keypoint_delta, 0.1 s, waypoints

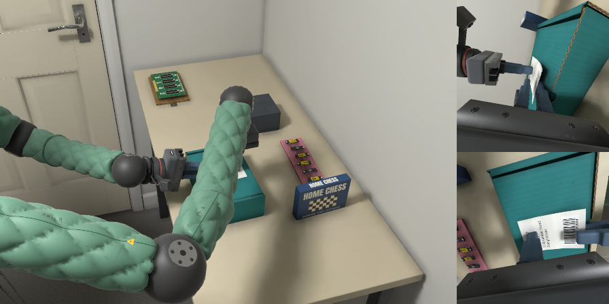R 24 855 997, 0 100 0, -95 0 -32, 0. L -58 847 973, 92 26 30, -25 97 -8, 13. Base. Camera 944, 0 63 78, 100 0 0

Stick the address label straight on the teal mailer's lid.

R500506500501501500501501500 L499500500501500499501500499 B499500500
